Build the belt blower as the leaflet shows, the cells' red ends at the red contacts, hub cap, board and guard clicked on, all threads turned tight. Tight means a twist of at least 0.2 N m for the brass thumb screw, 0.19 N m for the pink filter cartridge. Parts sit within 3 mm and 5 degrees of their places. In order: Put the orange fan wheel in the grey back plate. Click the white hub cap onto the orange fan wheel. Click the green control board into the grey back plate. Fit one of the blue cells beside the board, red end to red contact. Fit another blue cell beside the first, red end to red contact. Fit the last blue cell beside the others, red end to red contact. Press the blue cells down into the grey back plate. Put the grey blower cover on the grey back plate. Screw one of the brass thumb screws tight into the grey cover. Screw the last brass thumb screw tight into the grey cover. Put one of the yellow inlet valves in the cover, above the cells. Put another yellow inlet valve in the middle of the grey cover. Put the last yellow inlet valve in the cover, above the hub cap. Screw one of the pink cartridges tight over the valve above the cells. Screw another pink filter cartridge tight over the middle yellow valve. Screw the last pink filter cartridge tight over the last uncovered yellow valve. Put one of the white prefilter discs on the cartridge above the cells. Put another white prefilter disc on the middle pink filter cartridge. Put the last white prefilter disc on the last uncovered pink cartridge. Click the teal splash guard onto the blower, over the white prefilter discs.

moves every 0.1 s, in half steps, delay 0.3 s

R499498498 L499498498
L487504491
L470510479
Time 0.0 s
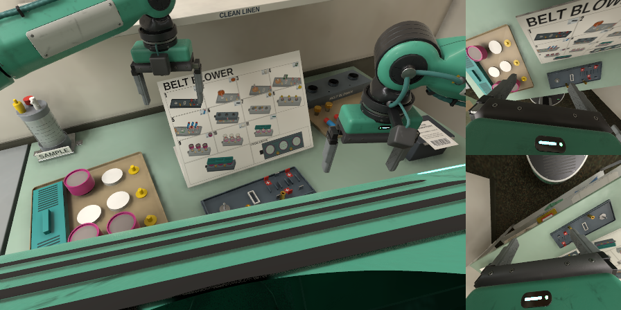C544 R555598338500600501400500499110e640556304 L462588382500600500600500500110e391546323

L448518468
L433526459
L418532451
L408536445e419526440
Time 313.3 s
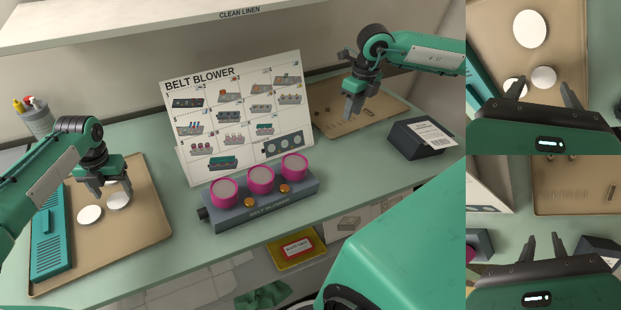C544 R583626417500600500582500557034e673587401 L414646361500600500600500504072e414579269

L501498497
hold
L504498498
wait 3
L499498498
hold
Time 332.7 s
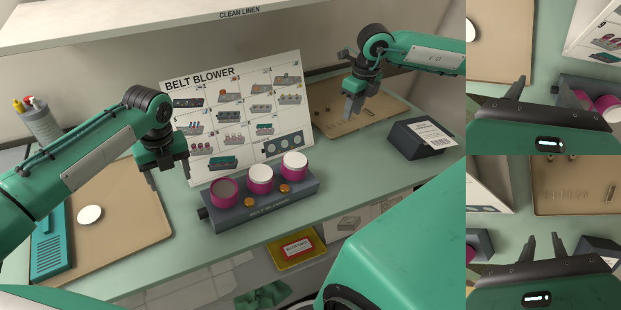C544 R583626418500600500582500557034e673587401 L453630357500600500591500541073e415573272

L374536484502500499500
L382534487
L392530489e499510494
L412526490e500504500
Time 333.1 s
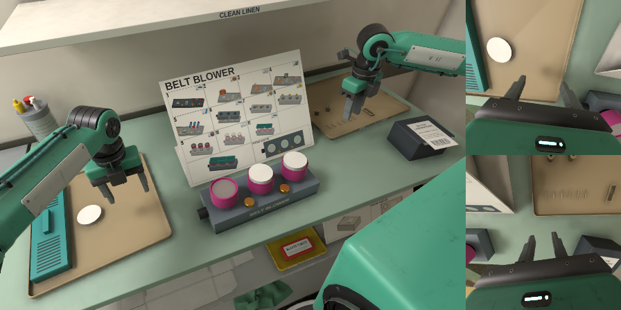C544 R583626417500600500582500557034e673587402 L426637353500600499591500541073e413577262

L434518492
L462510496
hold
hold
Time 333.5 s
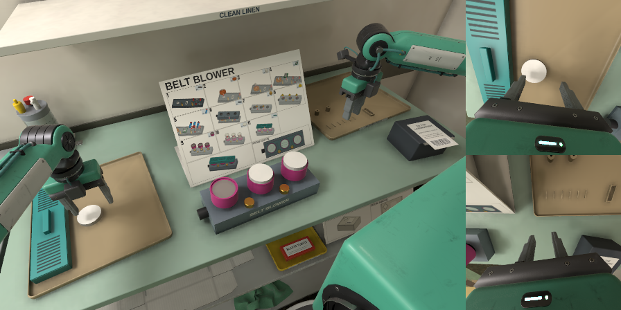C544 R583626417500600500582500557034e673587401 L405644350501600500591499541073e412579258

hold
hold
hold
L504498500
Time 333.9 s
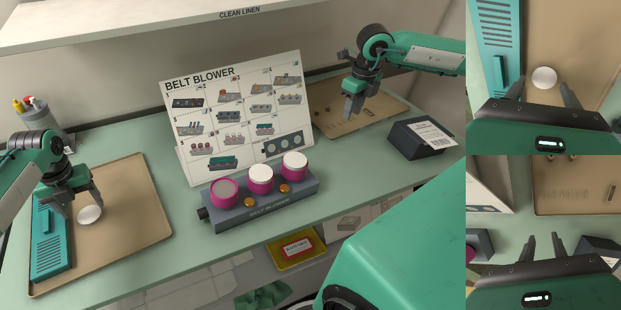C544 R583626417500600500582500557034e673587401 L398646350501600500591499540073e412580258

hold
hold
hold
hold
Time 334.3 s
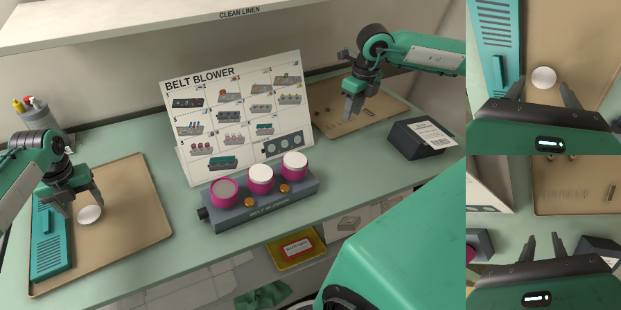C544 R583626417500600500582500557034e673587402 L398646350500600500591500541073e412580258

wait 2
L502512499
L502528499
L501534497
L501528497501500502500
L501514497
hold
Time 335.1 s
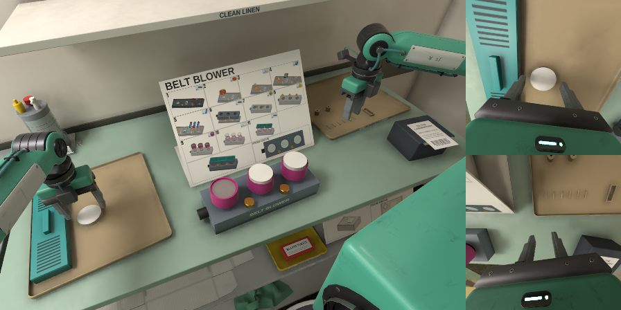C544 R583626417500600500582500557034e673587401 L398649350500600500591500541073e412581259

L502498499
hold
L502498499500500500484
hold
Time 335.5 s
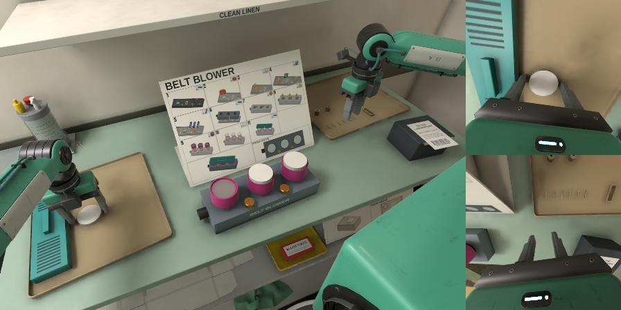C544 R583626417500600500582500557034e673587402 L398653350500600500591500540073e412583259

hold
hold
L504496498
L513482498
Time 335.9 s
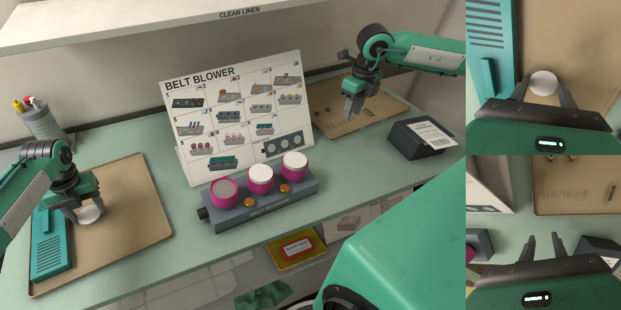C544 R583626417500600500582500557034e673587401 L398653350500600500591500541058e412583259

L526466498
L554458500
L579458501
L599460502e501482506
L610460502e502476513
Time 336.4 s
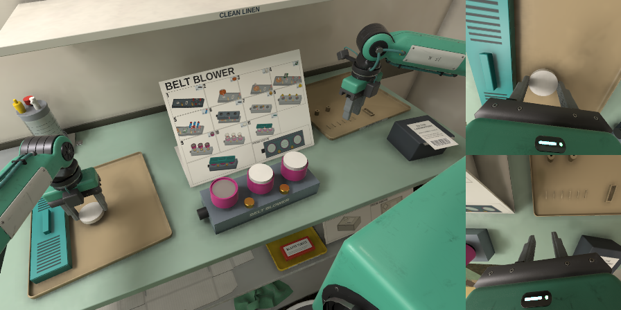C544 R583626417500600500582500557034e673587401 L401650350500600500591500541058e412582258

L619458502
L619460502
L619460502
L619462502
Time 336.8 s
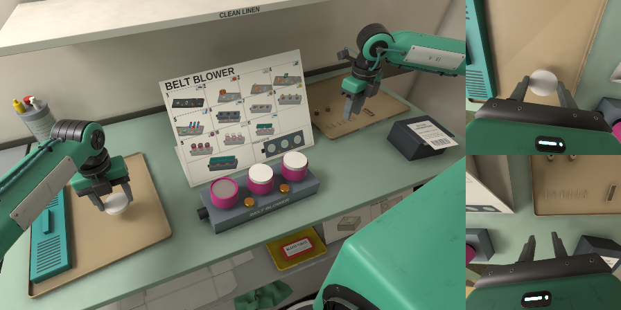C544 R583626417500600500582500557034e673587401 L420641351499600501591500541058e412578258

L619464502e510476553
L620466503e512478561
L622468502e515480566
L620470503e521480574
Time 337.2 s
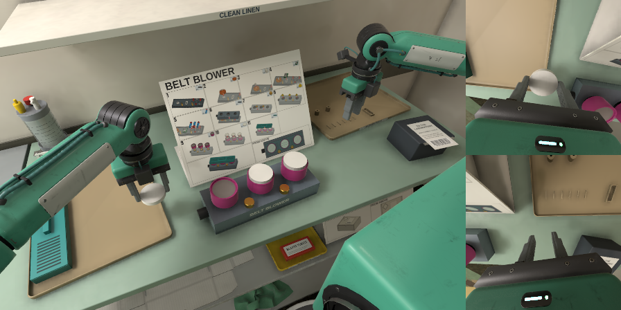C544 R583626417500600500582500557034e673587402 L448632352499600501591500541058e413575265

L612478501e526480574
L598486501
L579500501
L555512499
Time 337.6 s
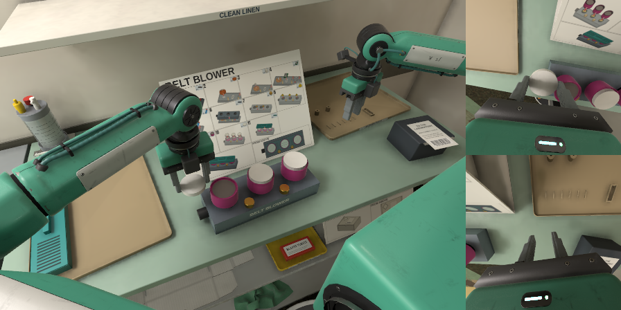C544 R583627417500600500582500557034e673587401 L473626353499600501591500541058e416570278

L529512499
L510504497
hold
hold
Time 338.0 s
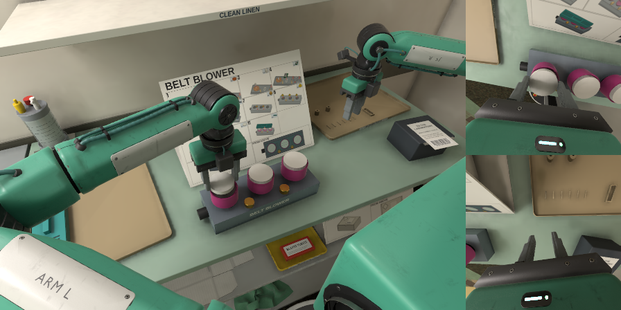C544 R583627418500600500582500557034e673587402 L488627354500600500591500541058e420568290

hold
hold
L499500498
L498500496
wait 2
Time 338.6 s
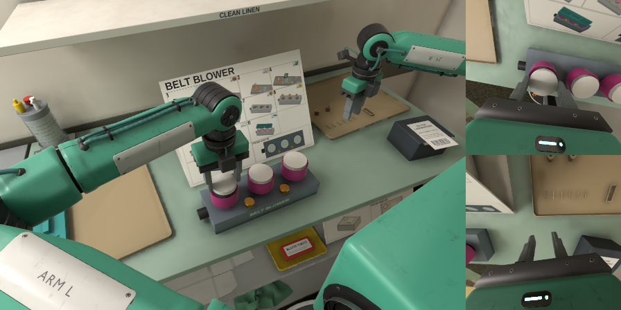C544 R583627418500600500582500557034e673587401 L488627354500600500591500541058e421568291

L499498498
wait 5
L499502498498500501500
L499506498
L499508498
L501508497
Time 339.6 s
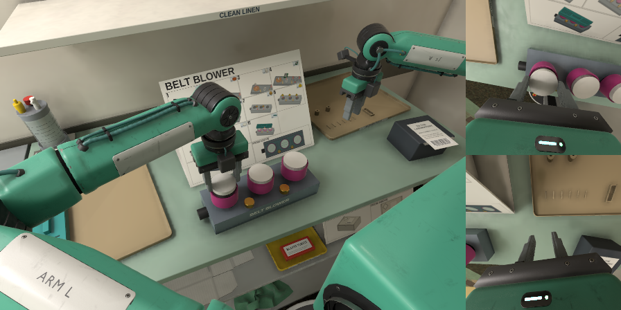C544 R583627418500600500582500557034e673587402 L488627354500600500591500541058e421569290

L501508497
L499508498
L499506498
hold
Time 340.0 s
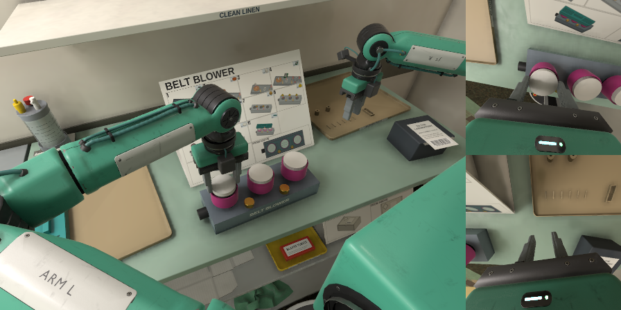C544 R583627418500600500582500557034e673587402 L488629354500600499591500541058e421569291

hold
L501500497500500500511
hold
hold
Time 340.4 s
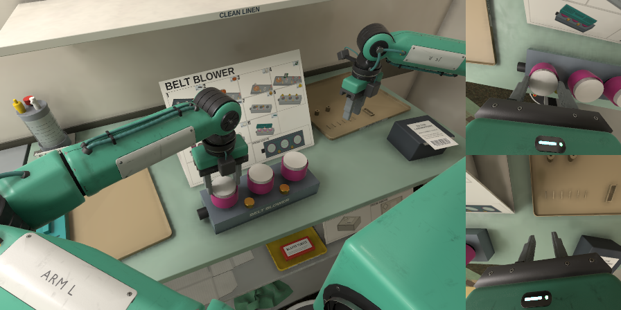C544 R583627418500600500582500557034e673587402 L488630354500600500591500541058e421570291

L499498498
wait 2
L492476497500502500520
L480454496500506500500
L448452494502514499500
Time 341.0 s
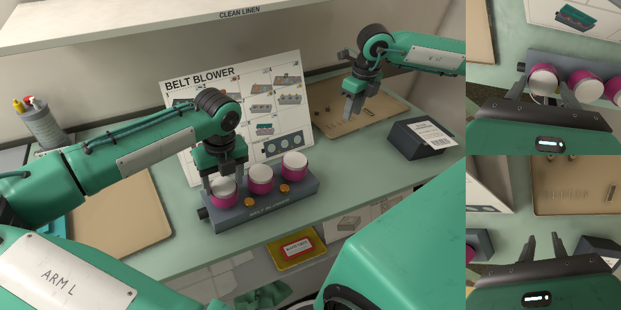C544 R583627418500600500582500557034e673587402 L488630354500600499591500541069e421570291

L415466491500524500500e478494437
L386482487500536500500e475502421
L375496486500544500500
L369508487500550500500
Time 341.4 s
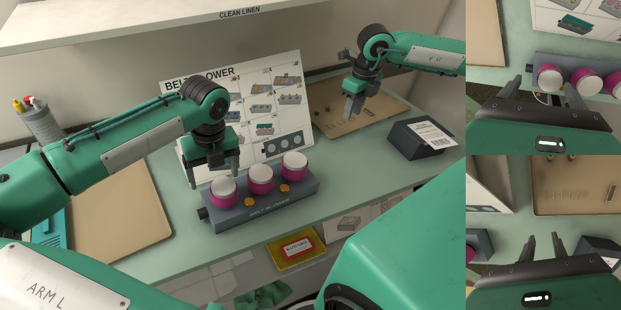C544 R584627418500600500582500557034e673587401 L481622353500600500594500534089e419568287

L369514489500554500500
L369516489501558502500e490520443
L371518488501560502500e493514450
L372522489501560502500e496512460
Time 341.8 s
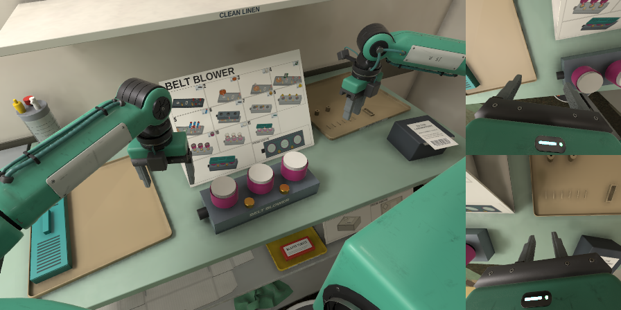C544 R583626417500600500582500557034e673587401 L454622351500600500600500501089e414570270

L372524489501560502500
L372524489501560502500
L372526489501558502500
L372528489501556502500
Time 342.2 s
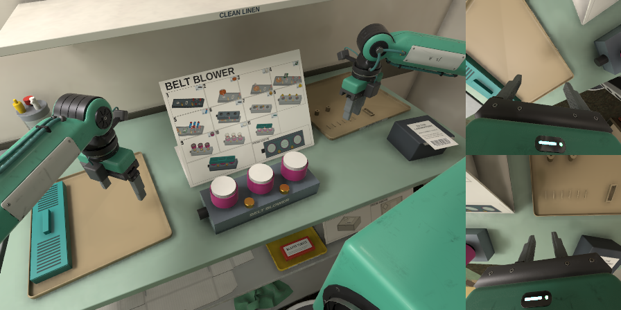C544 R583627417500600500582500557034e673587401 L430626349500600500594500465089e413574258

L375528490501552502500e500508504
L380528492501544502500e501504515
L394526492501536502500
L411522492501528502500
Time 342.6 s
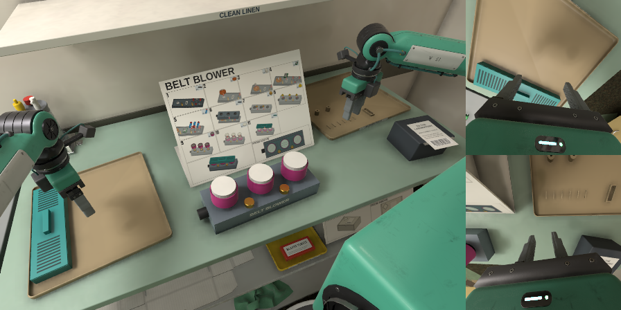C544 R583626417500600500582500557034e673587402 L400633346500600500568500426089e412578254

L434514497501518502500
L464508500501510502500
L487500502
hold
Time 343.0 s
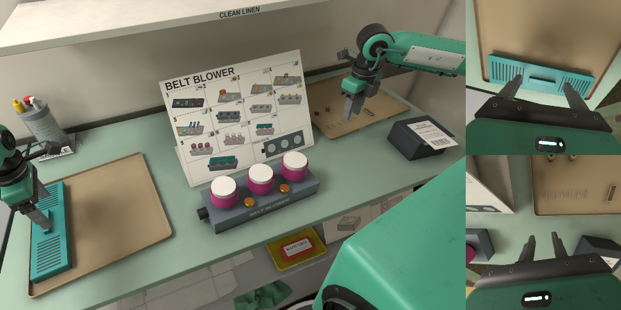C544 R583626417500600500582500557034e673588402 L379638343501600500548500412089e412579256

hold
hold
hold
L504498500
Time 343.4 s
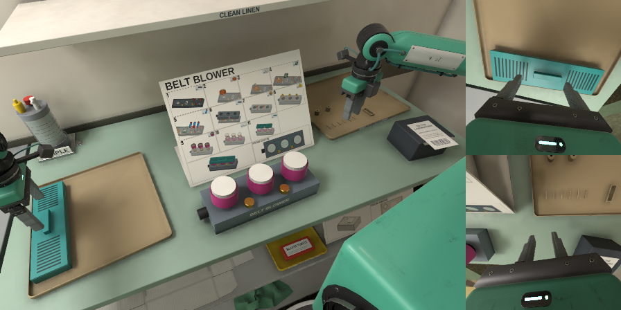C544 R583626417500600500582500557034e673587402 L375639344500600500546500411089e412580258

hold
hold
hold
hold
hold
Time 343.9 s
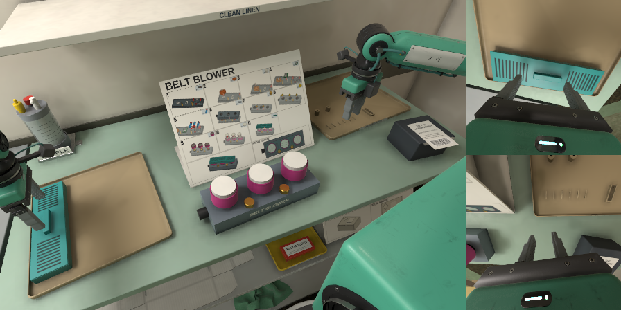C544 R583626417500600500582500557034e673588402 L376639344500600500546500411089e412580258

hold
L505508493
L509520487
L509530487
L506532490
L502528495
L501520497
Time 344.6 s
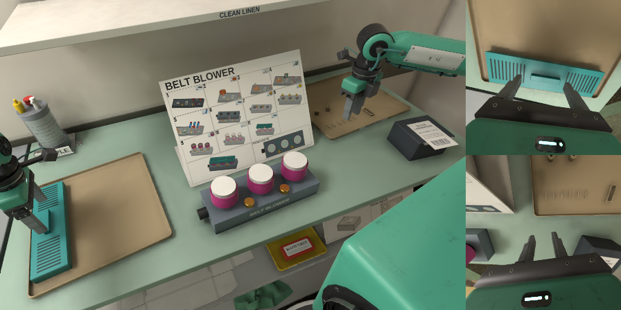C544 R583626417500600500582500557034e673588402 L377642342500600500546500411089e412581257

L502510499
hold
hold
hold
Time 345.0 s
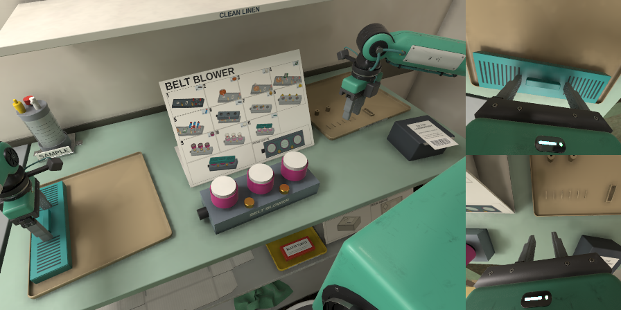C544 R583626417500600500582500557034e673588402 L377648341500600500546500411089e412583256

L501498497500498500460
L501498497500498500460
L502498499500500500460
L502498499500500500490
L506484499500500500490
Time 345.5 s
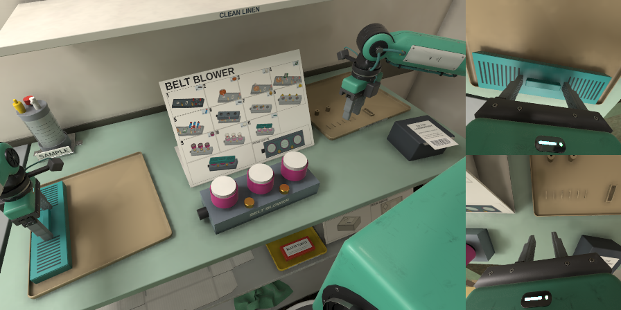C544 R583626417500600500582500557034e673588402 L377648341500600500546500411072e412583256

L513462500500498500490e500484500
L536446505501494502500e500478496
L566444508500486500500e500478496
L596446513500478500500e500484496
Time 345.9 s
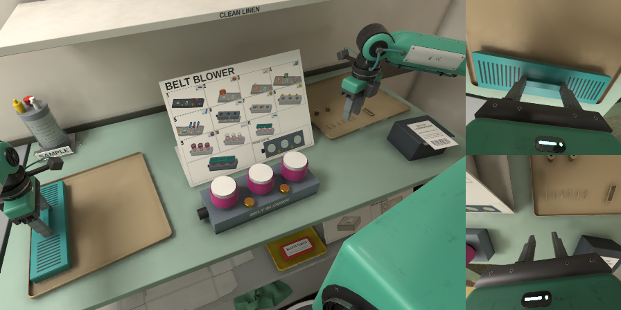C544 R583626417500600500582500557034e673588402 L378646342500600500546500411069e412583256

L613446516500470500500e501482497
L624448517499466498500
L629452517499462498500
L630456519499458498500
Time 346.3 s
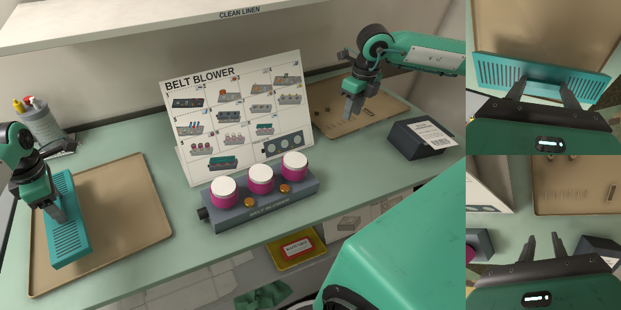C544 R583626417500600500582500557034e673587401 L392635344499600501557501418069e412579253

L630458519499454498500e502482532
L631460518499452498500e504474540
L630462519499452498500
L632464520500450500500
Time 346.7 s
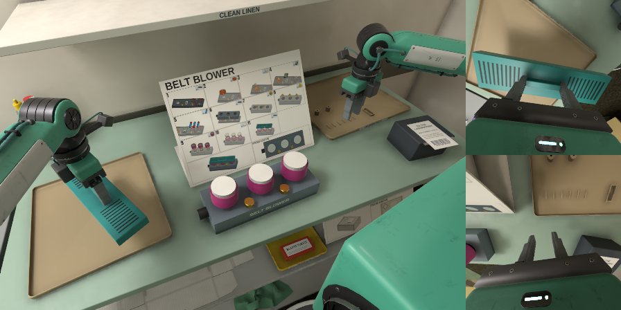C544 R583626417500600500582500557034e673587402 L415627348499600500575501434069e412576255

L632468520500450500500
L632470520499450498500e517474574
L632472520501452497500e524466580
L631476518502454499500
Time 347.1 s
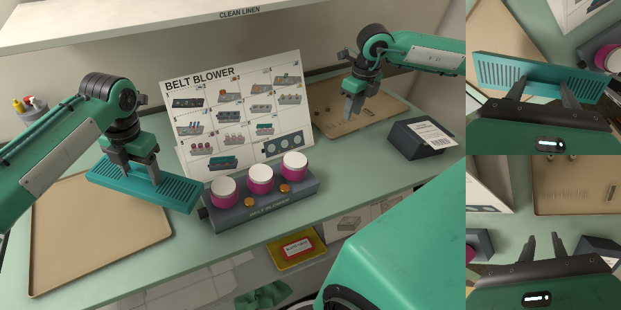C544 R583626417500600500582500557034e673587402 L442619353499600500594501465069e414571265

L634480519500454500500
L634486519499456498500
L632492520501460497500e549474594
L627504518502464499500e555476593
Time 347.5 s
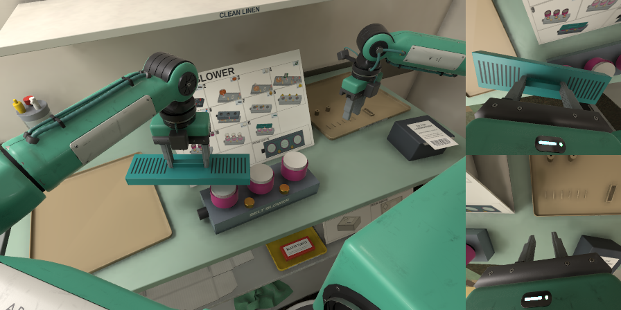C544 R583627418500600500582500557034e673587402 L469614357499600500600501499069e418564281

L619518515502470499500e558486590
L593534512502476499500
L558548509502482499500
L526544503499490498500
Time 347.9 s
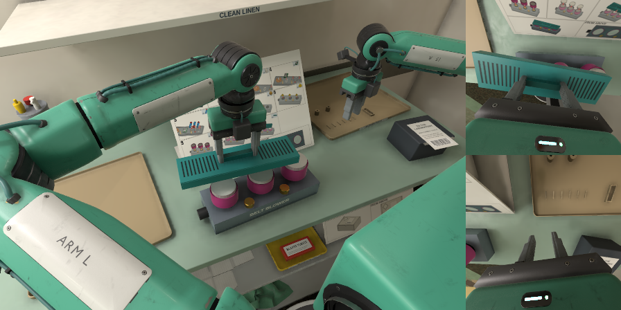C544 R583626418500600500582500557034e673587402 L500613362499600500595501531069e428558301

L508522498
hold
hold
hold
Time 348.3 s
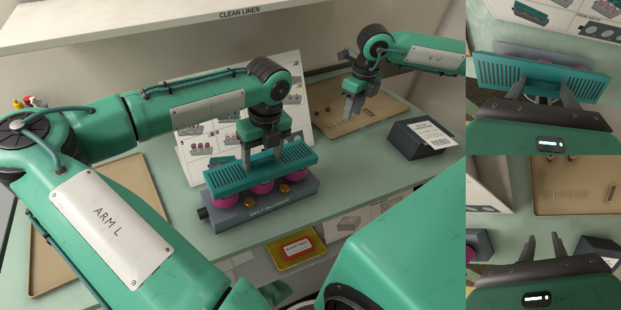C544 R583627418500600500582500557034e673587402 L511622364500600499591500541069e435560312

hold
hold
L496498496
hold
hold
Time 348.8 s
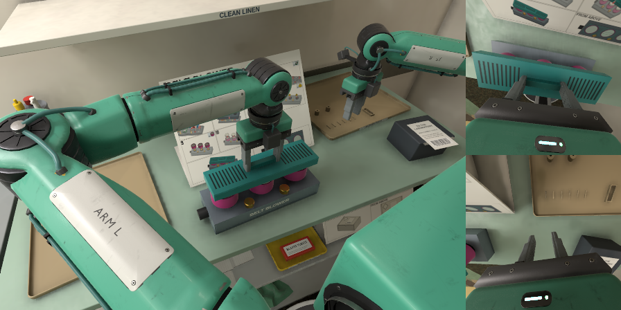C544 R584627418500600500582500557034e673587401 L511622364500600500591500541069e435561313

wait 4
L498500496
L498504496
L500508496503498501500
L501510497
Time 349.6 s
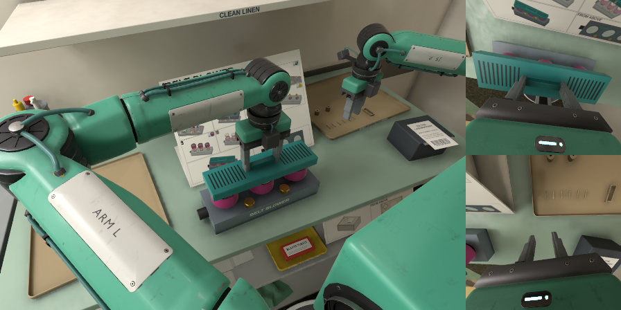C544 R583627418500600500582500557034e673587401 L511622364500600500591500541069e435561312

L501508497
L499508498
L499508498
L498508496
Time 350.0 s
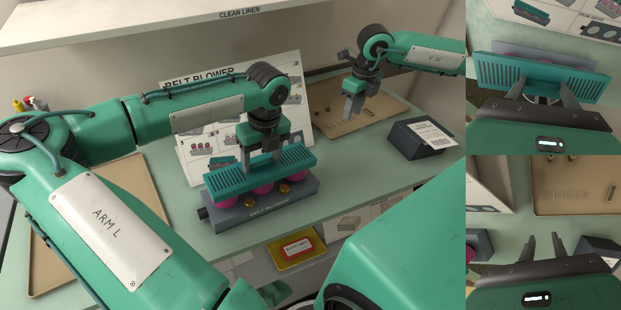C544 R583627418500600500582500557034e673587402 L511623364499600501591500541069e435562312

L498508496
L498508496
L501506497
hold
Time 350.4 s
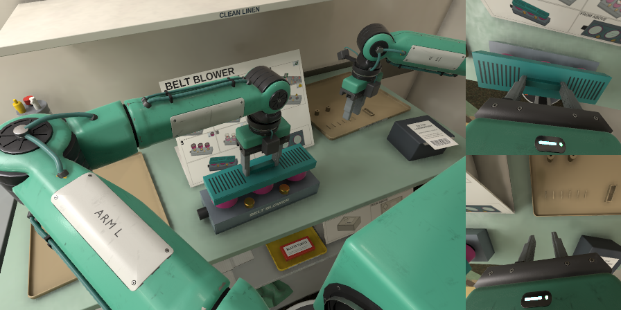C544 R583627418500600500582500557034e673587401 L511626364499600501591500541069e435563313

hold
L499498498500500500500
hold
hold
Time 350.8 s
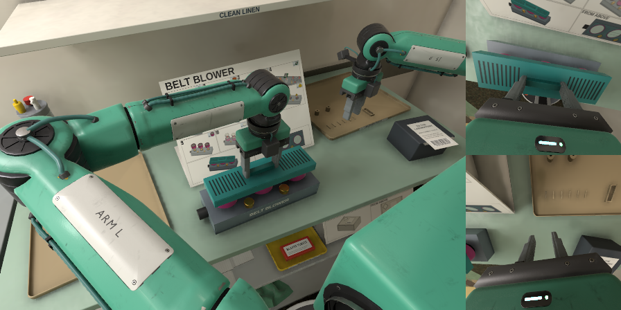C544 R583627418500600500582500557034e673587401 L511627364500600500591500541069e435564313

L498504496
L498508496
L498512496
L499516498
L499520498
L499524498
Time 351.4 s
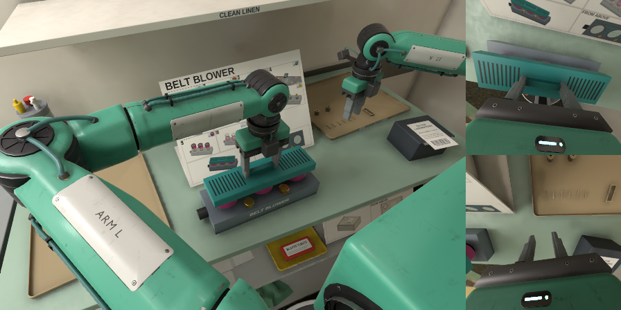C544 R584626418500600500582500557034e673587401 L511627364500600500591500541069e434564313

hold
L499520498
L499512498
L499502498
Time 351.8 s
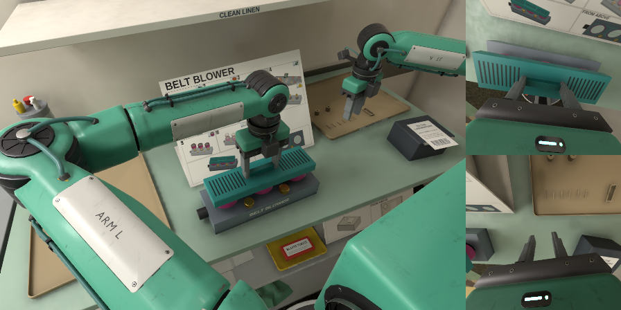C544 R584626417500600500582500557034e673587402 L511627364500600500591500541069e434564313

L501500497
hold
hold
hold
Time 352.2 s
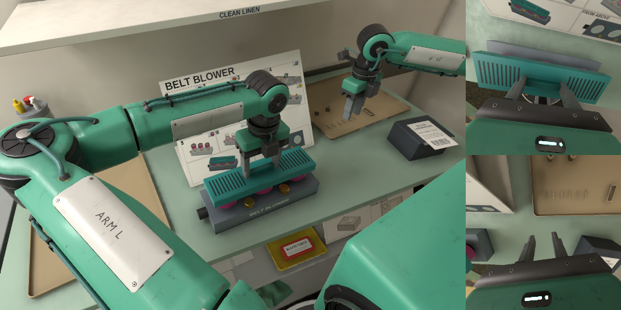C544 R583627418500600500582500557034e673587402 L511627364500600500591500541069e434564313

L501500497500500500513
hold
hold
hold
